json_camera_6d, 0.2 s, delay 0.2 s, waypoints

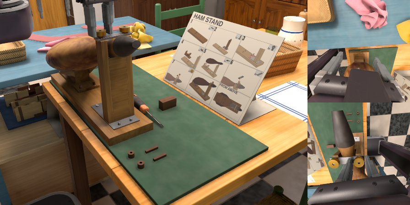R -139 -188 788, 0 87 49, -76 32 -56, 38. L -401 -360 1229, 0 87 49, 94 -16 28, 94. Base. Camera 1310, -1 -87 -50
{"right": {"position": [-0.139, -0.188, 0.788], "rotation": [0.648, 0.372, -0.665, -0.762, 0.320, -0.563], "gripper": 0.038}, "left": {"position": [-0.401, -0.360, 1.229], "rotation": [-0.327, -0.464, 0.823, 0.945, -0.164, 0.283], "gripper": 0.094}, "base": [0.000, 0.000, 0.000]}

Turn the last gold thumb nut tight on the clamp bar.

{"right": {"position": [-0.139, -0.188, 0.787], "rotation": [0.966, -0.132, 0.224, 0.260, 0.473, -0.842], "gripper": 0.038}, "left": {"position": [-0.401, -0.360, 1.229], "rotation": [-0.327, -0.465, 0.823, 0.945, -0.164, 0.283], "gripper": 0.094}, "base": [0.000, 0.000, -0.001]}
